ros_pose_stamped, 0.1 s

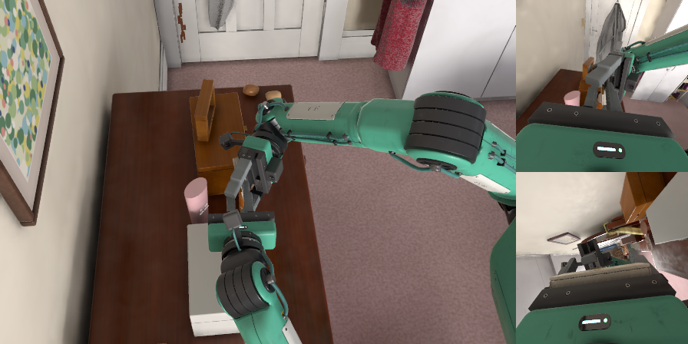R 652 -185 1403, 41 91 -5, -14 0 -99, 99. L 649 -213 1417, 4 -99 -15, -100 -3 -2, 16. Camera 645 340 2246, -3 -58 -81, -100 4 1
right_pose: {position: {x: 0.6522, y: -0.1853, z: 1.4029}, orientation: {x: -0.699, y: 0.198, z: -0.100, w: 0.680}}
right_gripper: {position: 0.0991}
left_pose: {position: {x: 0.6493, y: -0.2135, z: 1.4167}, orientation: {x: 0.541, y: -0.533, z: 0.473, w: 0.447}}
left_gripper: {position: 0.0158}

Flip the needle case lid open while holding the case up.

right_pose: {position: {x: 0.6523, y: -0.1850, z: 1.4030}, orientation: {x: -0.699, y: 0.199, z: -0.101, w: 0.680}}
right_gripper: {position: 0.0892}
left_pose: {position: {x: 0.6496, y: -0.2132, z: 1.4170}, orientation: {x: 0.541, y: -0.533, z: 0.472, w: 0.446}}
